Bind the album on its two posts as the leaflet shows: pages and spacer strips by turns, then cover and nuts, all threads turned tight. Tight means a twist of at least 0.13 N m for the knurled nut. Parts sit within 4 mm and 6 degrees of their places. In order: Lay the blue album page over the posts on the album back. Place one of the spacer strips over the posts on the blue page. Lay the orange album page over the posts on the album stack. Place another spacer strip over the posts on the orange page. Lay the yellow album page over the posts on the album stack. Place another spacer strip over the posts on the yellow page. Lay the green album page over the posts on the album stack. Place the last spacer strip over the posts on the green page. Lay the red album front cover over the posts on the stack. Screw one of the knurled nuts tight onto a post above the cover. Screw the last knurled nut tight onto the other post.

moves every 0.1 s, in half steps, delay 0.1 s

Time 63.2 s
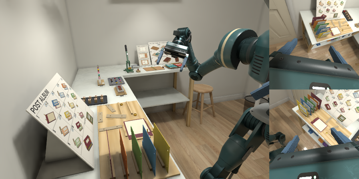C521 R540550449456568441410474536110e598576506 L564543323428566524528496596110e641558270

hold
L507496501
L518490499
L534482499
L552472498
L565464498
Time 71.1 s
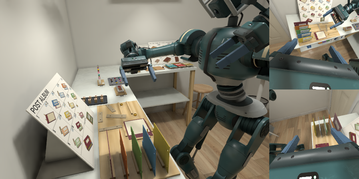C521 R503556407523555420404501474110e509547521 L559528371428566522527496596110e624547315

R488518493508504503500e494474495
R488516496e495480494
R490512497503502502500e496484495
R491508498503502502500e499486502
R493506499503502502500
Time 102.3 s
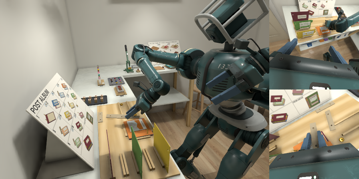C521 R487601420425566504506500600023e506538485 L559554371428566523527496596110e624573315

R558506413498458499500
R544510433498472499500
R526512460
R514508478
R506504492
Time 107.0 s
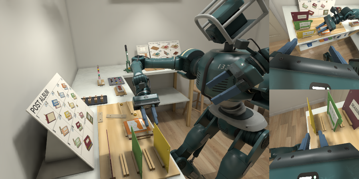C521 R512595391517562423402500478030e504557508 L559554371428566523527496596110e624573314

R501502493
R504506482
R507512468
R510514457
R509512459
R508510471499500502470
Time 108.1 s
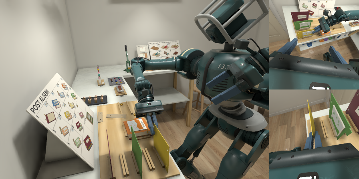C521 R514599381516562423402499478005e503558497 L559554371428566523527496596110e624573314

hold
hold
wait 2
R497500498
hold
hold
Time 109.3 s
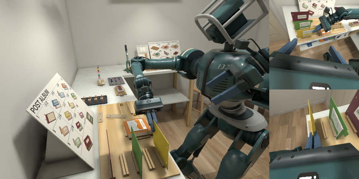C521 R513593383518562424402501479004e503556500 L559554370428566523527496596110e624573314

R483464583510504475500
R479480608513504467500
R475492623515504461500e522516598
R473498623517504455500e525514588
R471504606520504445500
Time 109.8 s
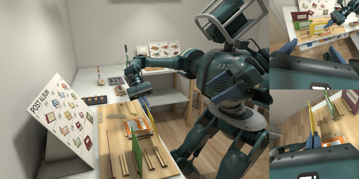C521 R509587408531563428406529484004e506557518 L559554371428566523527496596110e624573315

R466512580525506436500
R461520551529508424500
R457524530532508413500
R454526517533510412500
R453526514532510416500
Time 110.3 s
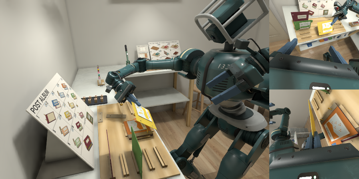C521 R499592425564545438445584504004e507563521 L559554371428566523527496596110e624573314

R461530511526508431500
R472532506518506451500
R485528503511504473500
R494520501
R498510499501500498500
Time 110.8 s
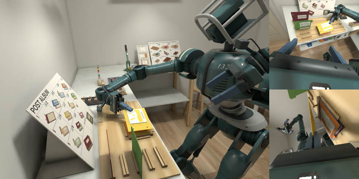C521 R491599427576521439490597521004e505573508 L559554371428566522527496596110e624573314

hold
R500502500
hold
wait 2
R502500501498500499500
R502502501
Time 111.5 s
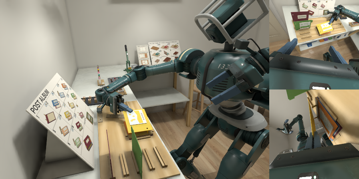C521 R491600427577521439490597522004e505573507 L559554371428566523527496596110e624573315

R502504501498500499500
R500506500
R500510500e500496497
R500514500504500501500
R501514498509500502500
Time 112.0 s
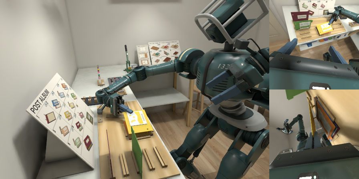C521 R491602427577520439491597521004e505574507 L559554371428566523527496596110e624573315

R502512497510500503500
R502506497508500503500
hold
hold
R500502500502500501540
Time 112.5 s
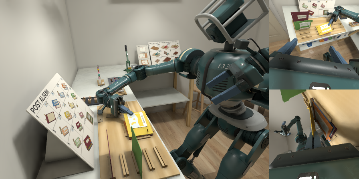C521 R492603427576525440489596526004e505573507 L559554371428566523527496596110e624573315

R500502500502500501540
R500500500500500500540
R500498500500500500537
hold
hold
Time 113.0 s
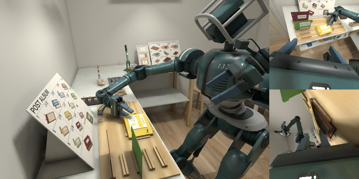C521 R492604427576525440489596527044e505573507 L559554371428566523527496596110e624573315

hold
hold
R499500502
R498500509
R495498519
R490492533
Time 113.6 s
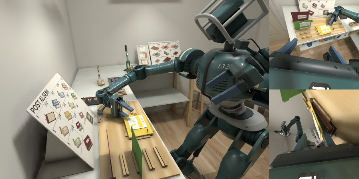C521 R491604428576525440489596527054e505572507 L559554371428566523527496596110e624573315

R486484545499500502486
R480470545497498508500
R474462540494496518500
R455472531488494539500
R437488522479490560500
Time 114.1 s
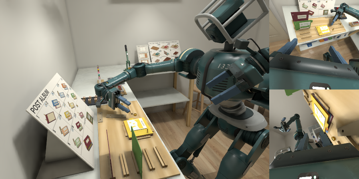C521 R487598438575529441483595525040e506569514 L559554371428566523527496596110e624573315

R425504515472488575500
R419516510469486582500
R411518510468486587500
R410518508468486589500e502486517
R411516510468486587500e506492525
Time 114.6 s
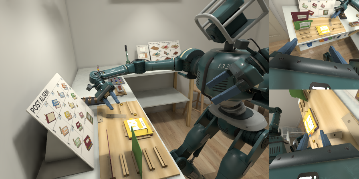C521 R467599443551559437424565499040e505563513 L559554371428566523527496596110e624573315

R417516509470486581500
R434524507476490563500
R454532504483494545500
R475532503490498525500
R492526501
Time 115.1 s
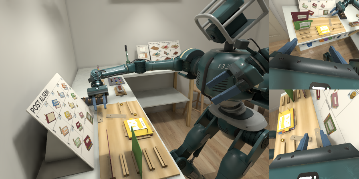C521 R448604445517566427402504481040e506565518 L559554371428566523527496596110e624573314

R498516499
hold
hold
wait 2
R502500501
hold
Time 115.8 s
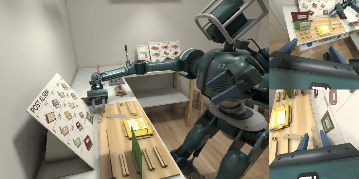C521 R447608446514566426402500481040e507567518 L559554371428566523527496596110e624573315

R503500500
hold
R500500500
hold
R500502500
R500516500
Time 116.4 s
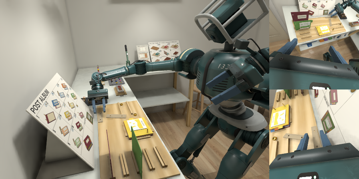C521 R447608446514566426402500481040e507567518 L559554371428566523527496596110e624573315

R500530500
R500532500
R499524502500500500460
R500512500
R500504500
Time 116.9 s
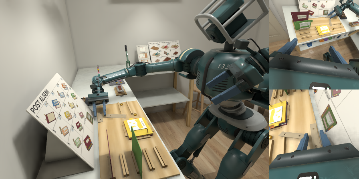C521 R447614446514566426402500481040e507570517 L559554371428566523527496596110e624573315

hold
hold
hold
hold
hold
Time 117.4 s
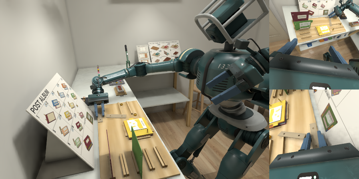C521 R447614446514566426402500481023e507570517 L559554371428566523527496596110e624573315

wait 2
R499492504
R497478510
R496458522
R498444529502502501500
R508442522508514499500
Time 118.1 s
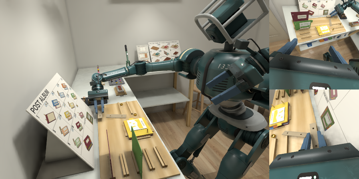C521 R447608449514566426402500481023e507568519 L559554371428566523527496596110e624573315

R523448503515526497500
R542462475524540496500e519448553
R557474453529550495500e517440536
R566482445529554495500e505440509
R568484442529554495500
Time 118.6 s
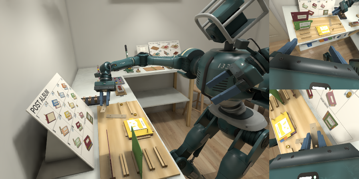C521 R458597443491581441402503520023e512553531 L559554371428566523527496596110e624573315

R568484439526556495500
R569490437518558499500
R568496436511560506500
R565502436499558512500e488454435
R561508438489554517500
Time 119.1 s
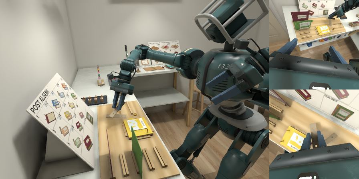C521 R474594427467587463422496563023e509542521 L559554371428566522527496596110e624573314

R561510438484554521500
R563512435482558524500
R564514434479558527500
R561518438480550522500e504508358
R555522449484538518500
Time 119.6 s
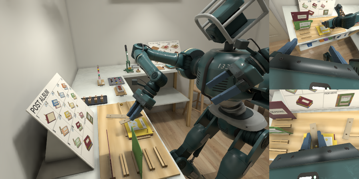C521 R490597409433571476463496593023e505537494 L559554371428566522527496596110e624573314

R540526465490522510500
R527528478495510504500
R517522488
R511514493
R502506497500500500500
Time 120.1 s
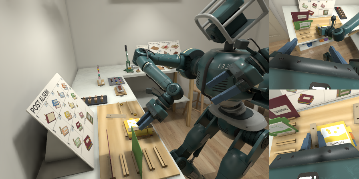C521 R499603402426565482477500597023e507542473 L559554371428566523527496596110e624573314

R500502500
hold
hold
R500502500498502499500
R498504499
R498508499
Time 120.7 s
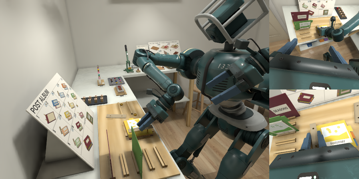C521 R499604401426565482478501597023e507542473 L559554371428566523527496596110e624573314

R500510500
R500510500
R500512500
R500516500
R500518500
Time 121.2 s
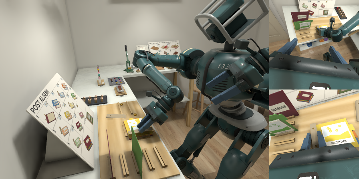C521 R499607401426565482478501598023e507544472 L559554371428566523527496596110e624573314

R500512500
hold
hold
R500500500500500500511
hold
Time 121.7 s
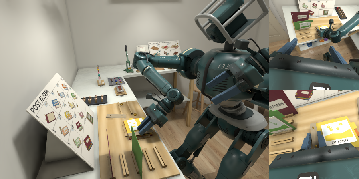C521 R499609401426565482478501598023e507546472 L559554371428566523527496596110e624573314

hold
hold
R500498500
R500488500500498500500
R498476499502492497496
R495468494509478489500
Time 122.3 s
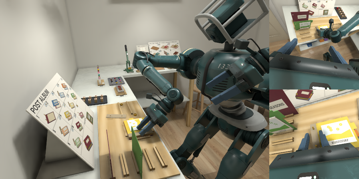C521 R499608401426565482477501597034e507544473 L559554371428566523527496596110e624573314

R490468490514460483500e493466555
R487476487518442474500e492470572
R487484485522430469500
R485486483516426472500
R487486485510426477500e495500552
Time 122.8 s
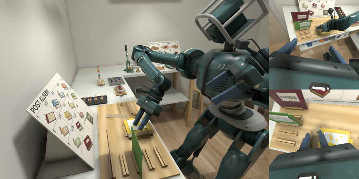C521 R496602399451580467440497580030e505539486 L559554371428566523527496596110e624573314

R485486483499428489500e496508545
R485482481481428498500
R485484481470428502500
R485482481462432506500
R488480480461436508500e493598532
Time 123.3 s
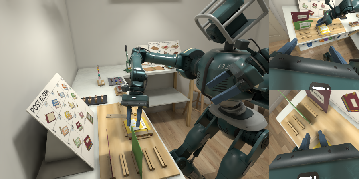C521 R492598394489580441403505526030e504545500 L559554371428566523527496596110e624573314

R490484477464444507500e499604512
R494494475469456507500
R501502473482472504500
R504504478493488502500
R504504488
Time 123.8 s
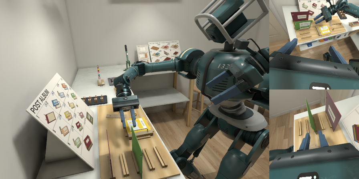C521 R490595387517561422402501479030e503566501 L559554371428566523527496596110e624573314

R501502496499500502500
hold
hold
R503502492
R505504484
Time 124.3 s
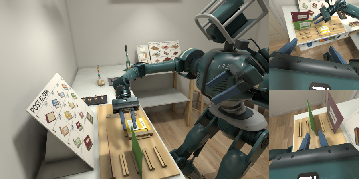C521 R490596386517560422402500479030e503566500 L559554371428566523527496596110e624573314

R507510468500498500500
R510514457
R511512460
R508510471500500500470
R504506482
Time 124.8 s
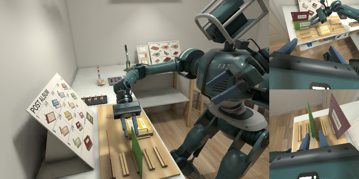C521 R492598378518560422403500478030e503568492 L559554370428566523527496596110e624573314

hold
hold
hold
hold
hold
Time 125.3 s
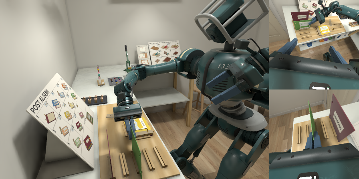C521 R493599376518560422403500477004e503568490 L559554371428566523527496596110e624573314

hold
hold
R498484503
R498468509500502500500
R494454528502502494500
R488452551505502486500
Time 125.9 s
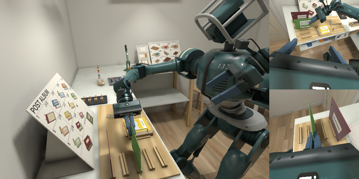C521 R492595377518560422402501478004e503566491 L559554371428566523527496596110e624573314

R482462582510502475500
R479478608511504466500
R475490623515504461500
R477498624517504455500
R485506607522506446500
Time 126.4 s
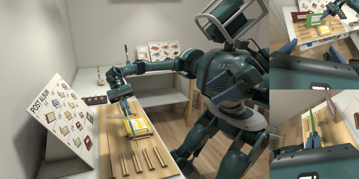C521 R487587403532561427406529483004e504564507 L559554371428566523527496596110e624573314

R495512588525508436500
R506520563529508424500e502510501
R514526547533508415500
R519526535533510412500
R517526531532510416500
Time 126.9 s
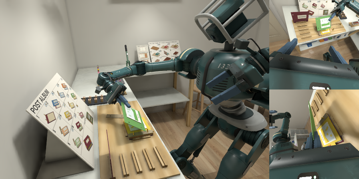C521 R489591422563544436445584504004e505567513 L559554371428566523527496596110e624573315

R513528525526508431500
R508530516518506451500
R504526508511502473500
R502520504505500491500
R502512501
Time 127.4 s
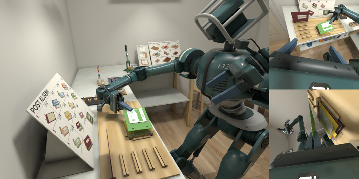C521 R491598427575522438490597522004e506575510 L559554371428566523527496596110e624573315

hold
R500500500500500500500
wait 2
R500502497498500499500
R501506496497502498500
R500508497
